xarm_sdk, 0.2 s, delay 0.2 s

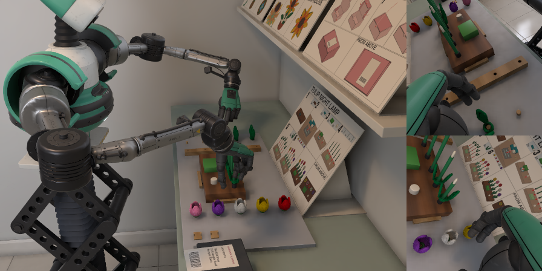R 472 -188 155, 0 0 -100, 62 79 0, 47, tips 15 16 125, 24 77 125, 6 78 126, -10 40 66, -21 39 59. L 438 355 92, -27 5 -96, -10 99 8, 54, tips 15 -12 125, 24 -81 126, 7 -81 126, -10 -40 66, -22 -39 60. Base. Camera 456 -1187 723, -5 91 -40, 100 4 -2
right.set_servo_cartesian([472.3, -187.9, 155.3, -179.8, 0.0, 142.0])
right.set_gripper_position(417)
right.move_thumb(15.3, 15.7, 124.6)
right.move_index(24.2, 77.4, 125.5)
right.move_middle(6.1, 78.2, 125.6)
right.move_ring(-9.7, 40.2, 66.2)
right.move_little(-21.1, 38.9, 59.3)
left.set_servo_cartesian([438.2, 354.6, 92.2, 175.0, -15.4, -172.7])
left.set_gripper_position(481)
left.move_thumb(15.1, -12.0, 124.6)
left.move_index(24.1, -81.1, 125.7)
left.move_middle(6.7, -81.5, 125.8)
left.move_ring(-10.1, -40.4, 65.9)
left.move_little(-21.7, -39.4, 59.6)
base.move(0.0, 0.0, 0.0)

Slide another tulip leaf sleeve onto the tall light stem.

right.set_servo_cartesian([472.0, -187.8, 155.1, -179.8, -0.1, 142.0])
right.set_gripper_position(418)
right.move_thumb(16.0, 15.3, 124.5)
right.move_index(24.4, 77.0, 125.4)
right.move_middle(6.0, 78.8, 125.5)
right.move_ring(-9.7, 40.3, 66.0)
right.move_little(-21.0, 39.6, 58.5)
left.set_servo_cartesian([438.7, 355.0, 81.7, 175.0, -15.1, -173.6])
left.set_gripper_position(483)
left.move_thumb(15.2, -12.0, 124.6)
left.move_index(24.1, -81.2, 125.7)
left.move_ring(-10.1, -40.2, 65.1)
left.move_little(-21.5, -39.4, 59.7)
